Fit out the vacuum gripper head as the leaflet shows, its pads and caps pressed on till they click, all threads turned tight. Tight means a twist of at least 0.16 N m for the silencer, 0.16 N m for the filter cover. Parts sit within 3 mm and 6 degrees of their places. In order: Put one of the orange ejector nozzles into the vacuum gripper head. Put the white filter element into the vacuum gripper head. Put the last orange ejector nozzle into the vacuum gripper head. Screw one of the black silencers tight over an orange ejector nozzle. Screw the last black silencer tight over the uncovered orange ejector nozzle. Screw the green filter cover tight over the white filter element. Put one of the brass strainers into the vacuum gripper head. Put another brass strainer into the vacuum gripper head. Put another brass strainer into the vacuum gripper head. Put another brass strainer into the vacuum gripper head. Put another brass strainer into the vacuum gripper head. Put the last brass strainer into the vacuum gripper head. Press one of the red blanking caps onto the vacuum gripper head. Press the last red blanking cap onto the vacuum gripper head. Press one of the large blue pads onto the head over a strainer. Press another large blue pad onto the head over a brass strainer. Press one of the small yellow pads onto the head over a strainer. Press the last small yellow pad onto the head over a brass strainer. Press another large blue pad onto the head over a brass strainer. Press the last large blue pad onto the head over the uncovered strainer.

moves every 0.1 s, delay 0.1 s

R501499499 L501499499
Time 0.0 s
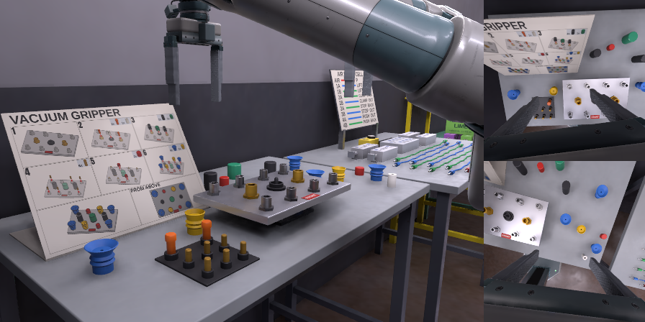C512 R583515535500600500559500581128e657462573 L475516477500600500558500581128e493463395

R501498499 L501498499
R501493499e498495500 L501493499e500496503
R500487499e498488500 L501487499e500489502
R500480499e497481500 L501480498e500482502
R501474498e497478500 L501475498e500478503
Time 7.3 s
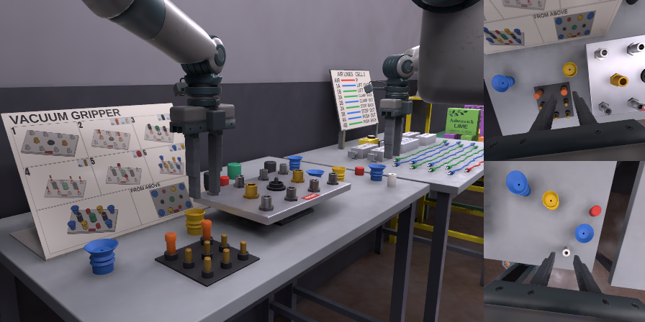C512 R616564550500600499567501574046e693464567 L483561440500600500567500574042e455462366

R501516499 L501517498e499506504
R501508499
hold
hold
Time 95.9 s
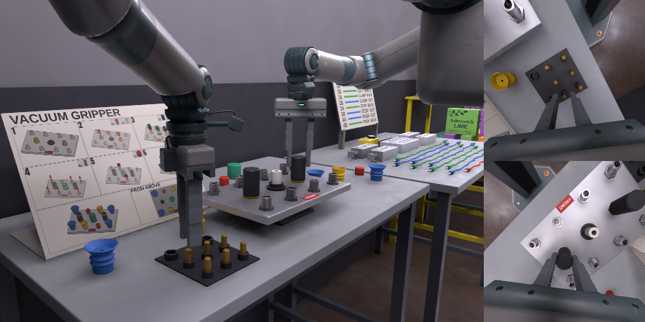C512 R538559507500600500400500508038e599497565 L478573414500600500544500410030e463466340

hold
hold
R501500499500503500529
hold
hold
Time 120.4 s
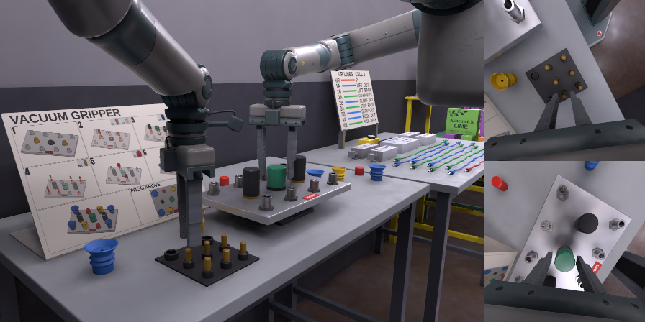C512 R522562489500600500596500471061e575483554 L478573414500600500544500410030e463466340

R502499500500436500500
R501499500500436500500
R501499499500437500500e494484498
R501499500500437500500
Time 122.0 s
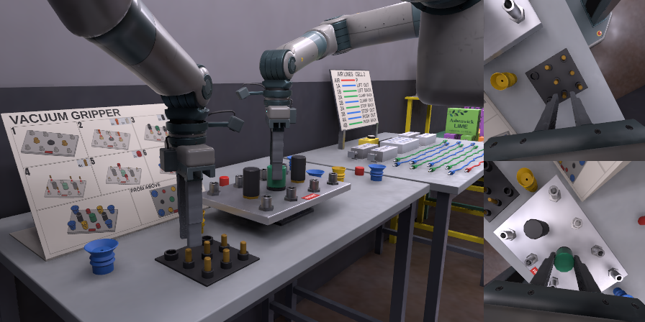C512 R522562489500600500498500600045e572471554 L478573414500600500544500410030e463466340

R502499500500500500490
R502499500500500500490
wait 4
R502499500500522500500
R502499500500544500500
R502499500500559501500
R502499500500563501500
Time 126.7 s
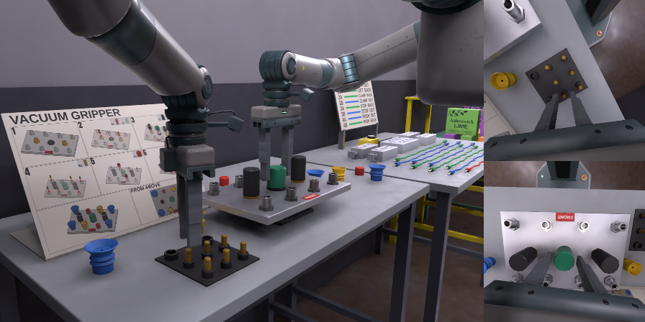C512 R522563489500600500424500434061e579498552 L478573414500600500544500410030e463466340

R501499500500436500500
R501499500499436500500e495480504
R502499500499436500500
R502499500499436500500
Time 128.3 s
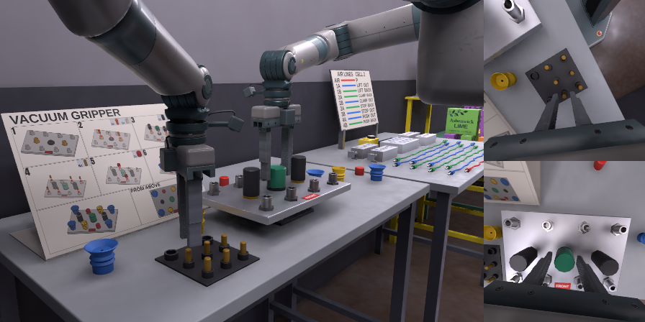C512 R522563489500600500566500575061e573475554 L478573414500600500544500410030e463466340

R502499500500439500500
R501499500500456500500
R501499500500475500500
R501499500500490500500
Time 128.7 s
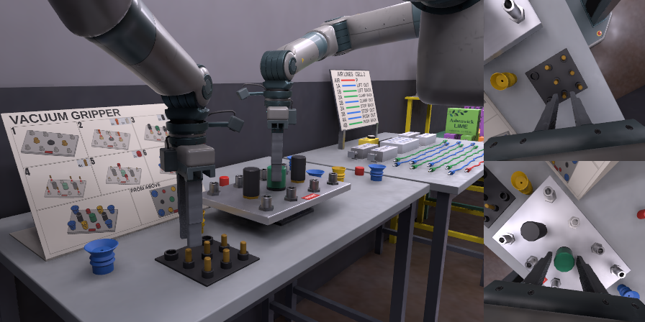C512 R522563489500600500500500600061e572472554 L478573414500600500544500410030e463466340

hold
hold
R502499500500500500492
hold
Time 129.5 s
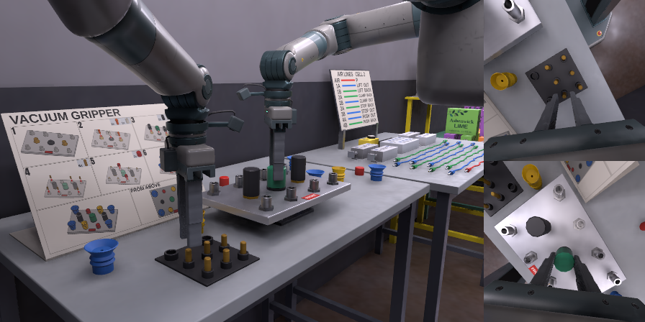C512 R522563489500600500491500600045e572471554 L478573414500600500544500410030e463466340

hold
hold
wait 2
R501499500500523500500
R501499500500545500500
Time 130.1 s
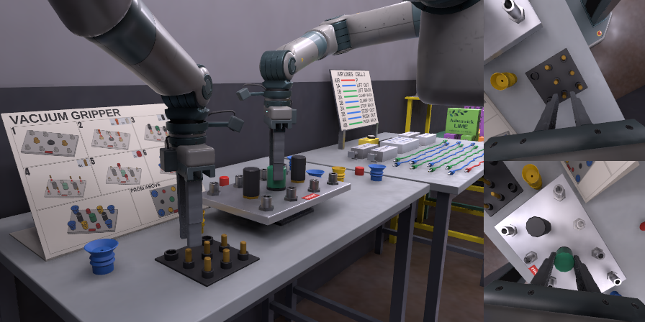C512 R522563489500600500491500600045e572471554 L478573414500600500544500410030e463466340

R501499500500561501500
R501499500501565501500e502508501
R501499500501566500500
R501499500501566500500
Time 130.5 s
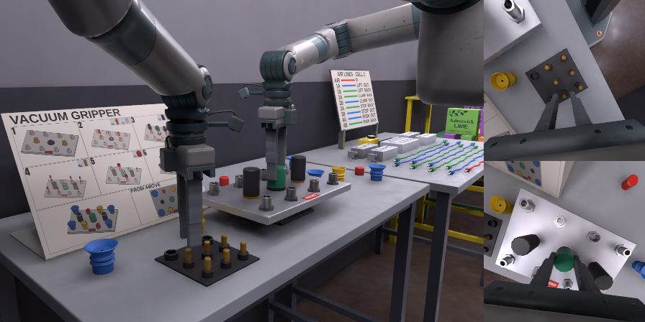C512 R522563489500600500552500585045e573475554 L478573414500600500544500410030e463466340

R501499500501566500500
R501499500501566500500
R501499500501566500500
R501499500501566500500
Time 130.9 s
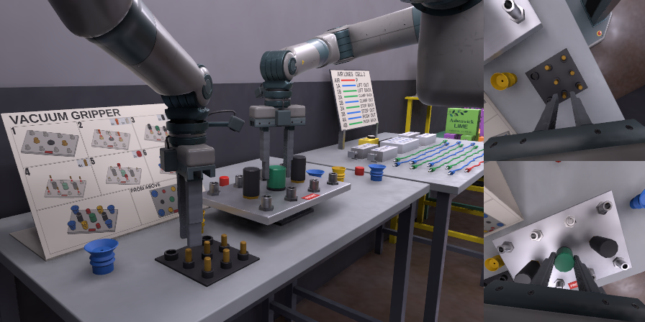C512 R522563489500600500595500530045e574479555 L478572414500600500544500410030e463467340

R501499500501566500500
R500499500501565500500
R500499500501566500500
R500499500501566500500
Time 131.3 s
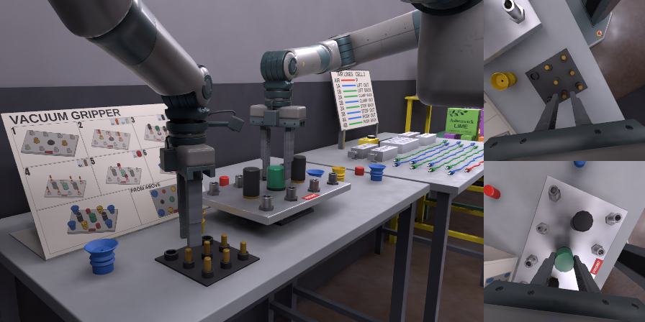C512 R522563489500600500582500443045e576484554 L478572414500600500544500410030e463467340

R500499500501566500500
R500499500501566500500
R500499500501566500500e503514497
R500499500501566500500
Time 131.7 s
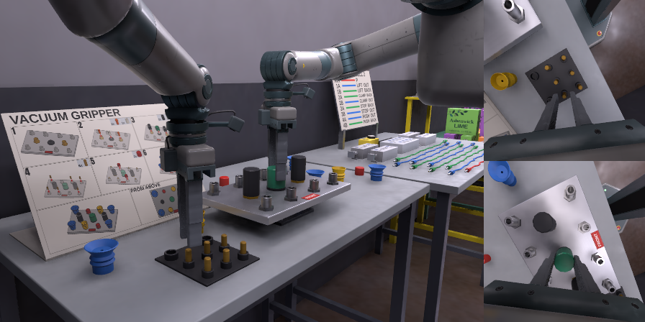C512 R522563489500600500515500401045e577491554 L479573414500600500544500410030e463467340

R500499501501566500500
R500499501501566500500
R500499501501566500500
R500499501501566500500
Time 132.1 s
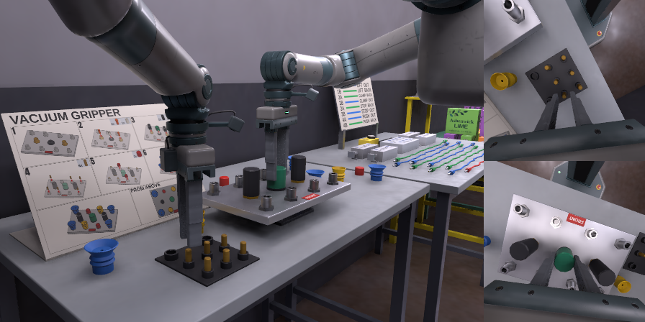C512 R522563489500600499438499421045e579497553 L478573414500600500544500410030e463466340

R500499501501566500500
R500499501501562500500
R500499501501544500500
hold
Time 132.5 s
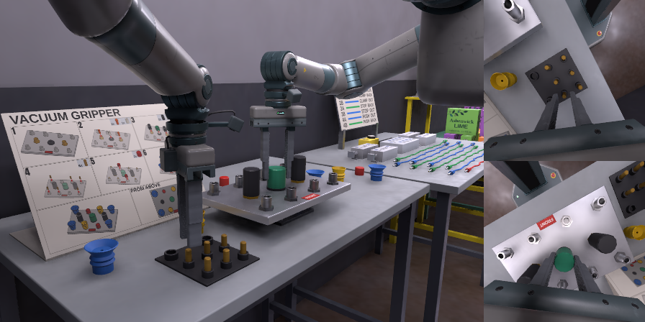C512 R522563489500600499401500489046e581504550 L478573414500600500544500410030e463466340

hold
R501499500500504500500
hold
hold
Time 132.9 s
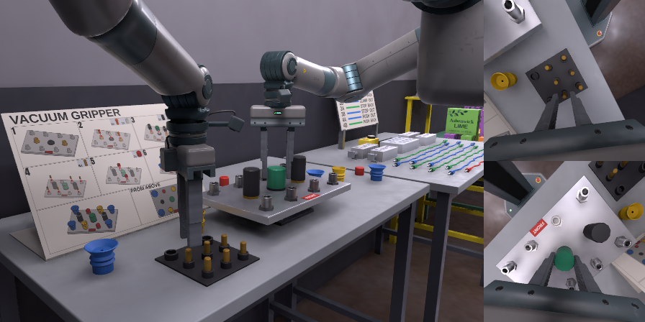C512 R522563489500600500400500507046e581506550 L479572414500600500544500410030e463466340

L502503500
L502507500
L502510501
L501511501
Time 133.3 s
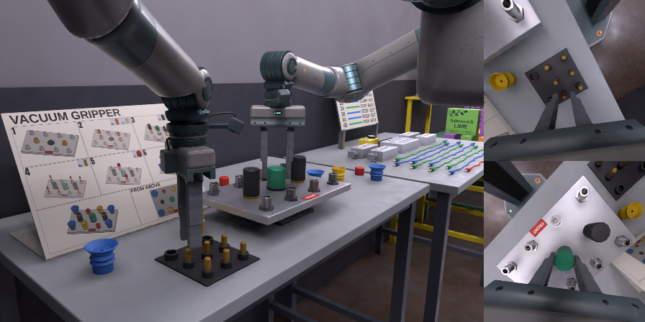C512 R522563489500600500400500508046e581506550 L479574414500600500544500410030e463467340

L501510500
L501508500
hold
L502502500
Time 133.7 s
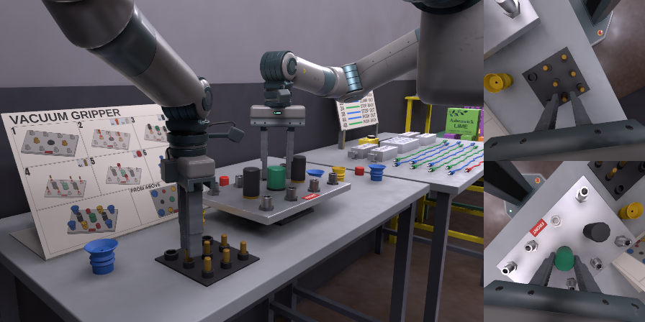C512 R522563489500600500400500508046e581506550 L479577414500600500544500410030e462469342

hold
hold
hold
R501499499500502500520 L501499500500500500470
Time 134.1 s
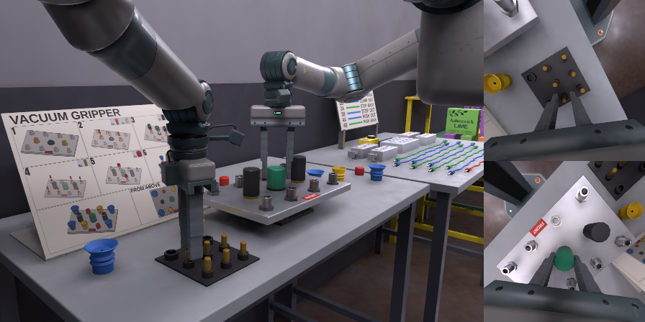C512 R522563489500600500400500508046e581506550 L479578414500600500544500410030e462469342

hold
hold
R501500500
R501500500500500500500
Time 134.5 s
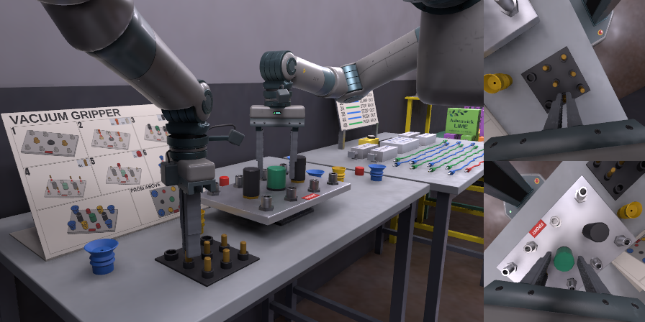C512 R522563489500600500400500509066e581506549 L479579414501600500544500410010e462469342

hold
R502499500
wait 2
R501498500500477500500 L501494500
R501497500500454500500 L501488500
R501497500500438500500 L501483500e500490498
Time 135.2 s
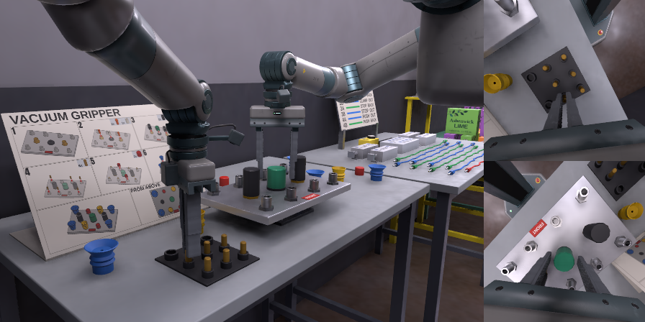C512 R522563489500600500400500502066e581505550 L479578414500600500544500410010e462469342

R502495501500437500500e494475508 L502481501e500490499
R502485500499456500500 L503479508500495500500
R502474502499477500500 L503477518499490500500
R507468507500490500500 L504476529499484500500
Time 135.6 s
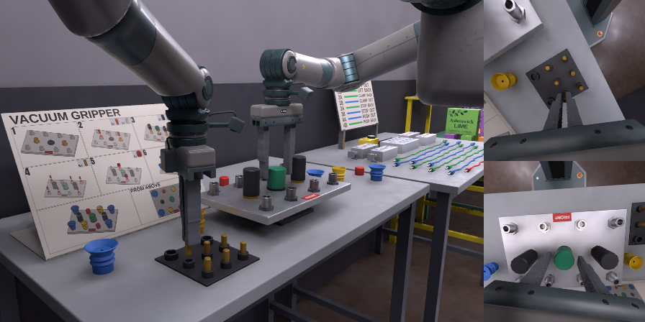C512 R522561489500600500423500437066e579497552 L479572415500600501546500411010e462466341

R513468514500492500500 L505475539500480500500
R520473522500487500500 L506476547500478500500
R526477529500481500486 L507476552500477500500
R532483536500478500500 L508477556500477500500
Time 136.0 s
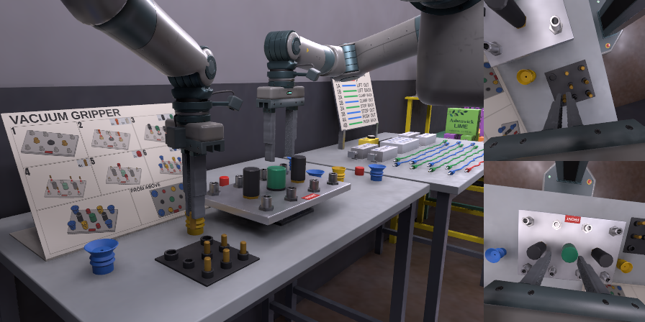C512 R525550493500600500432500427066e581490557 L480564427500600500564500424010e458463352

R536488541500477499500 L508478559500477500500e490490561
R540493545500477499500 L508480561500477501500e492490562
R542497548500477499500 L508481561500476501500e496490564
R544501549499476500500 L508484559501476500500
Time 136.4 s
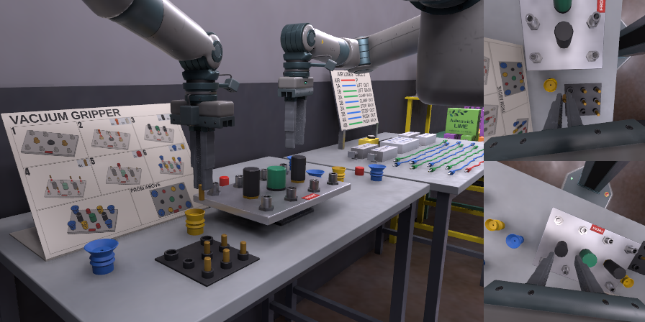C512 R537545508500600500455500411052e596484567 L481556448500600500583499445010e454460373

R544503550500476500500 L507487555501476500500
R545506550500476500500 L506491549501477500500
R544508549500477499500e567491513 L506494543501477500500
R544510549500477499500 L505498533501480500500
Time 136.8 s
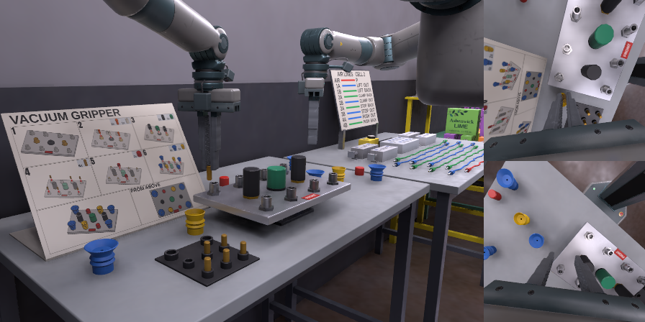C512 R552547526499600500483500401052e620482576 L483552468500600500596500472010e454458393

R544511548500477499500 L503502524500484501500
R544512548500476500500 L502506513500491501500
R543513548500476500500 L501509506
R543514548501476500500 L501509501501499500500
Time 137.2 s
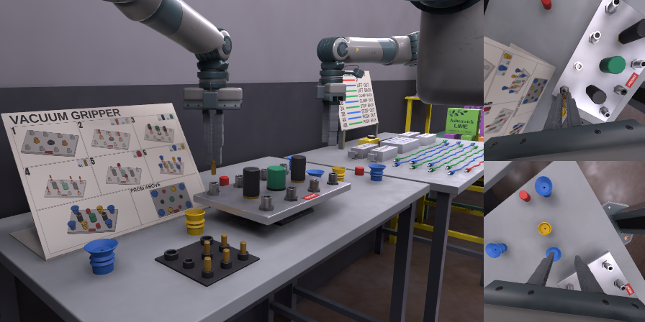C512 R567551544500600499512499401052e644479578 L484552478500600500600500492010e455459403

R542515548501477500500 L500507499
R542517547500477500500e547493491 L500504498
R542518547500477500500e541491491
R541519546500476500500
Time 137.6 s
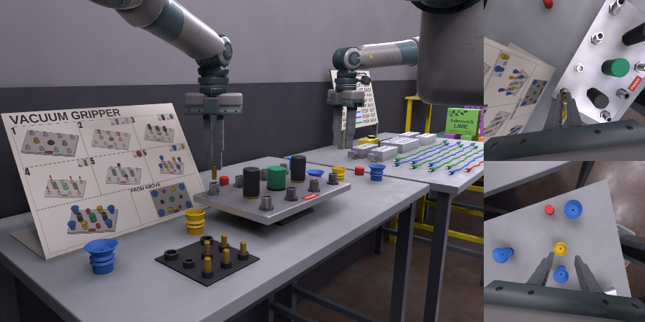C512 R580556559500600500537500407052e665477576 L485555479500600500600500493010e455461403

R539520544501476500500
R535521539501476500500
R532521534501476500500
R525521526501476500500
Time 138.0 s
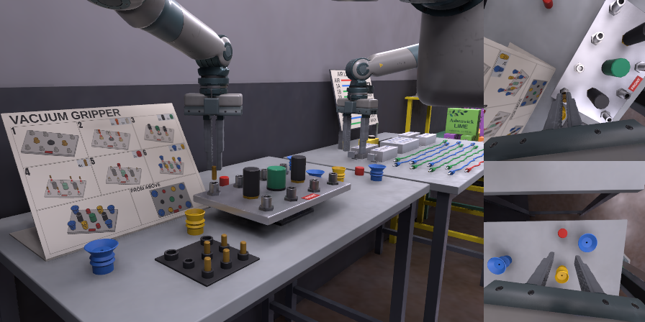C512 R595564578500600499565500424052e678475573 L485555479500600500600500493010e455462403

R519520519501477500500
R510518511501481500500
R505516504500487500500
R502510500500493500500
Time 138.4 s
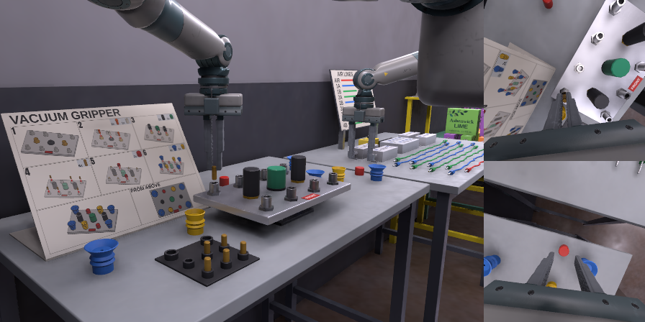C512 R602571586500600500582500443052e682476571 L485555479500600500600500493010e455462403

hold
hold
hold
hold
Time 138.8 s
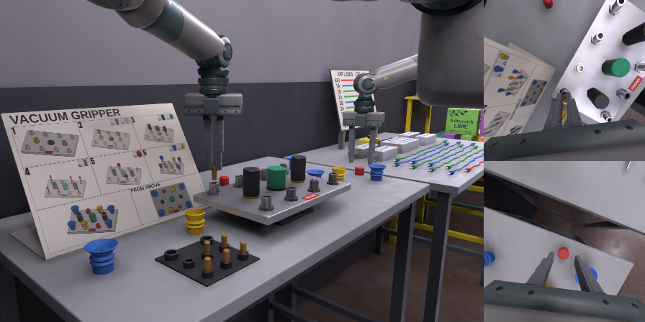C512 R603575587500600500587500450052e681477571 L485555479500600500600500493010e455462403

hold
R499499498 L499500498
R498499497 L499500497
hold
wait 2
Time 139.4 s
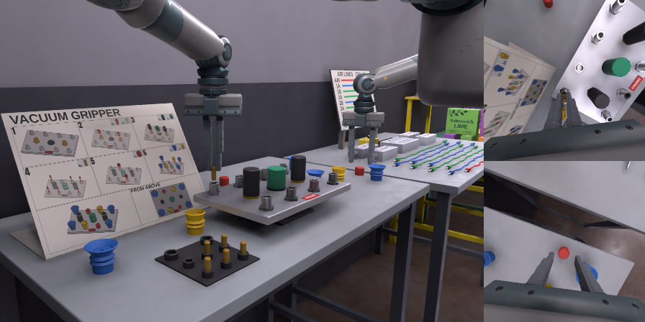C512 R602575586500600500587500450052e681477571 L484555479500600500600500493010e455462403

hold
L500500499
L500501499
L500502499
L500503499
L500505499
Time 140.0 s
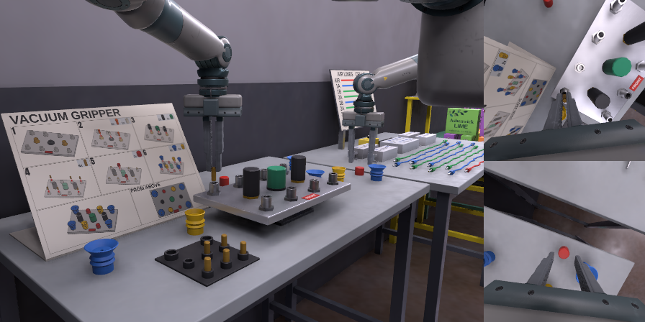C512 R602575586500600500587500450052e681477571 L484556479500600500600500493010e455462403

L500506498
hold
hold
L500500499
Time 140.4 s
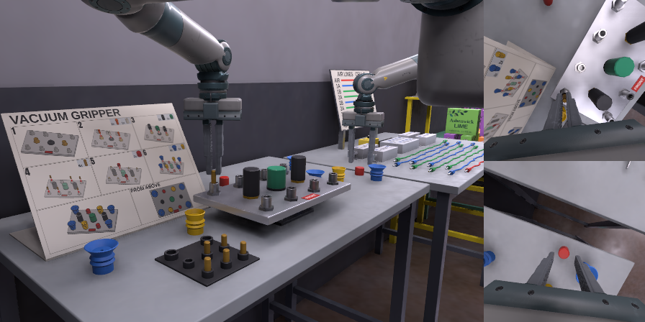C512 R602575586500600500587500450052e681477571 L484558479500600500600500493010e455464403

hold
hold
L500504499
L501508498e501503504
L500510498
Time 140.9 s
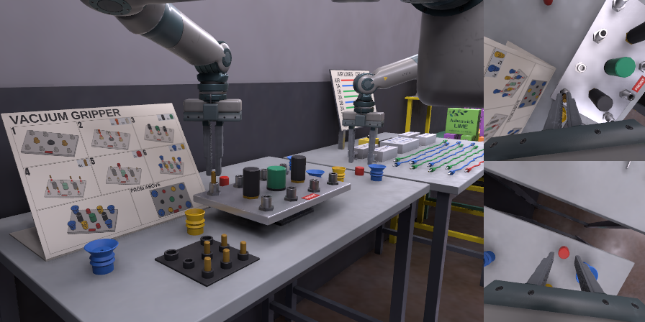C512 R602575586500600500587500450052e681477571 L484559479500600500600500493010e455464403

L500509498
L500507498
L500504499
hold
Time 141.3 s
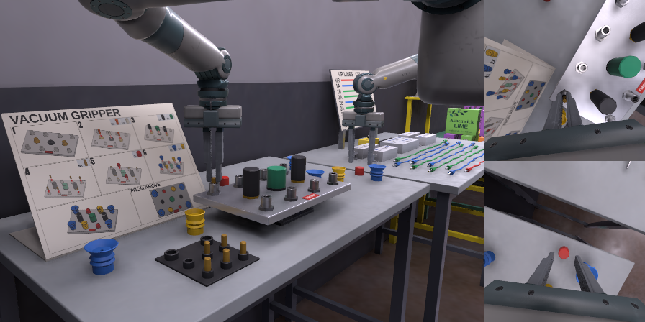C512 R602575586500600500587500450052e681476571 L484562479500600500600500493010e455465404

hold
hold
L500500499500500500516
hold
hold
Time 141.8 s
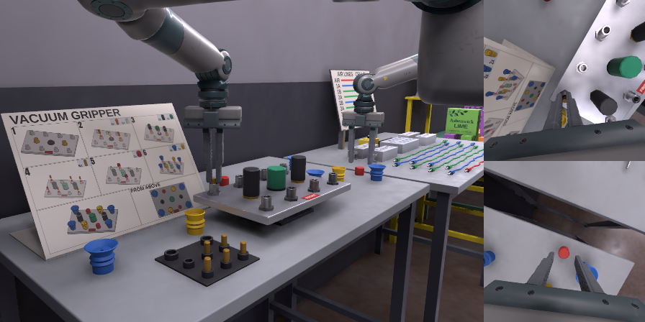C512 R602575586500600500587500450052e681476571 L484563479500600500600500493024e455466404

L500499498
L500497498
L500492498
L500490499
L500490499
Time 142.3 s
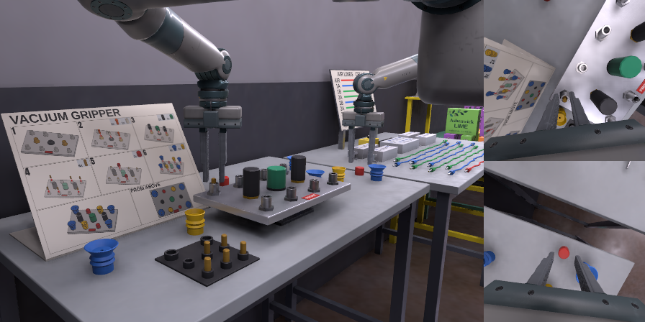C512 R602575586500600500587500450052e681476571 L484562479500600500600500493026e455465404

L500491493500498500500
L500491484500496500500
L500492472500492500500
L499496462500488500500
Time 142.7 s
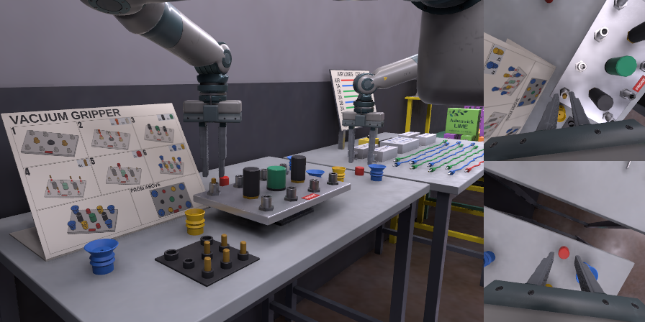C512 R602575586500600500587500450052e681476571 L484559477500600500600500495026e455463401

L499500453500483500504
L499504447500479500500e497502454
L499508442500477499500e499503448
L499511440500477499500
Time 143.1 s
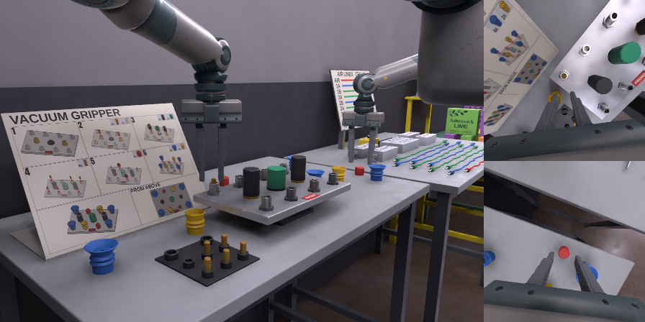C512 R602575586500600500587500450052e681476571 L484558462499600500599500514030e453463387

L499514439500477499500
L500515441499477500500
L500516444499476500500
L500517450499476500500
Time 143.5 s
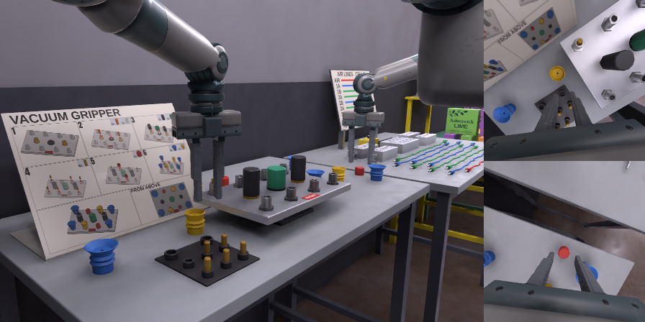C512 R602575586500600500587500450052e681477571 L484563441500600501591500542030e455466366

L500517458500477500500
L500516468500479500500
L500514478500483500500
L501511488500488500500
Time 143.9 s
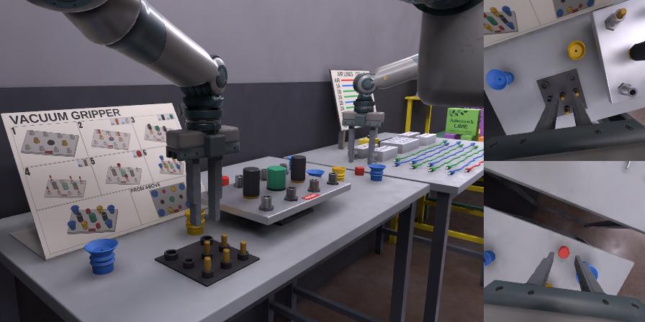C512 R602575586500600500587500450052e681477571 L484569425500600500575500566030e459470350

L501508495500493500500
hold
hold
hold
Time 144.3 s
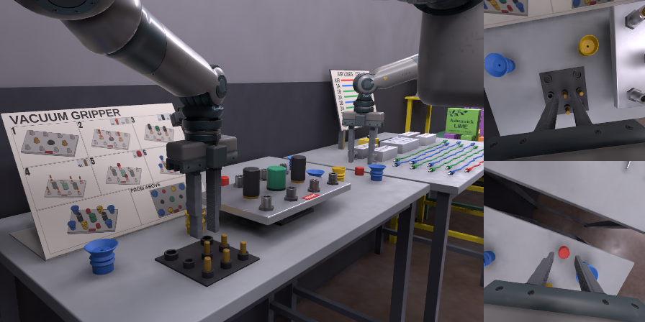C512 R602575586500600500587500450052e681477571 L484573423500600500567500574030e460472348

L501503499
L501507499e498499507
L501510499e498501507
L501511500e498503507
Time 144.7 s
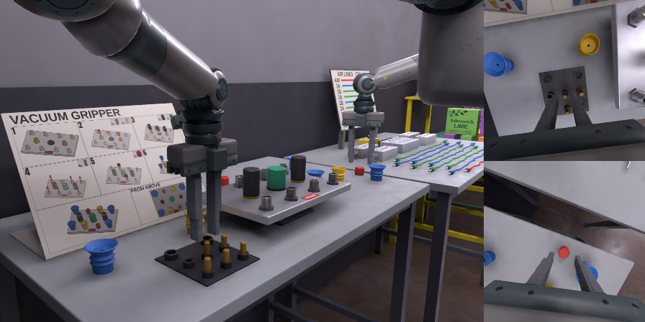C512 R602575586500600500587500450052e681477571 L484574422500600500567500574030e460472348

L500510500e499505505
L500508499e500506504
L501505499
hold
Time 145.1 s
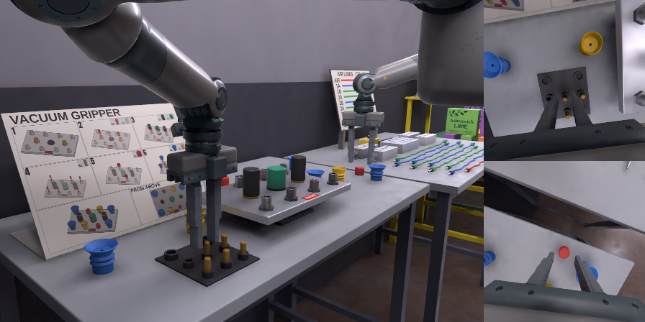C512 R602575586500600500587500450052e681477571 L484578423500600500567500574030e460473350

hold
L500500499
L500500499500500500470
hold
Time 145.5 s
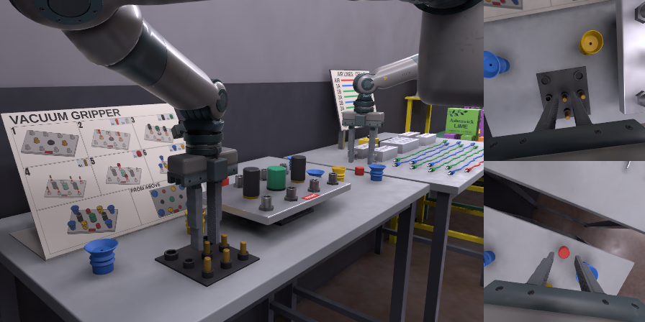C512 R602575586500600500587500450052e681477571 L484578423500600500567500574028e460474350

hold
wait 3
L500494499
L501489499
L501484499
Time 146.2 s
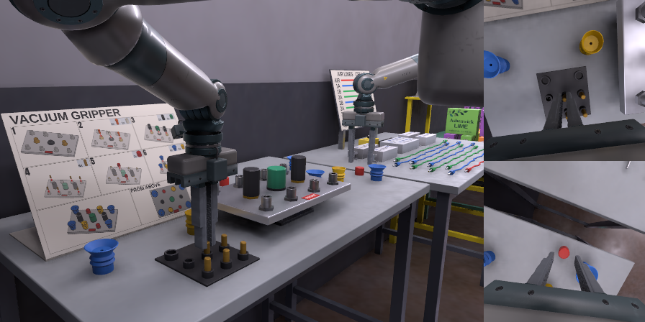C512 R602575586500600500587500450052e681477571 L484578423500600500567500574010e460474350

L502481500
L507479505
L514476512
L522474520
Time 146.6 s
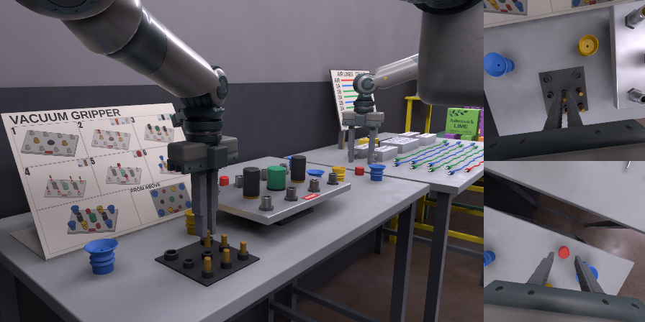C512 R602575586500600500587500450052e681477571 L485572423500600500567500574010e460471349

L527473526e489491538
L532473530
L535473533
L536475534
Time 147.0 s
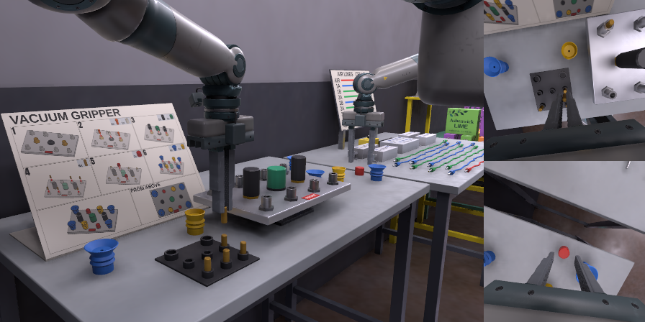C512 R602575586500600500587500450052e681477571 L493563432500600500567500574010e456469360

L536477533
L534481530
L531484527
L524490522e501495542
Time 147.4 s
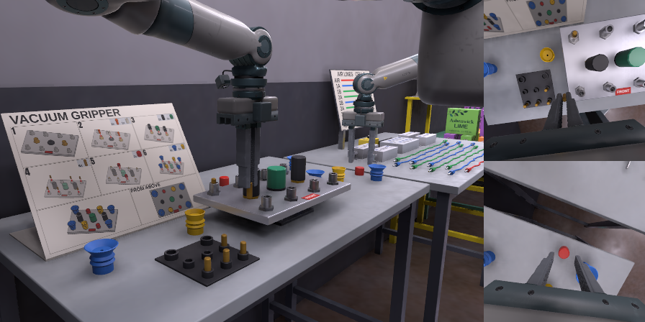C512 R602575586500600500587500450052e681477571 L506554444500600500567500574010e454467380

L518495516
L511502509
L505508503
L501509500
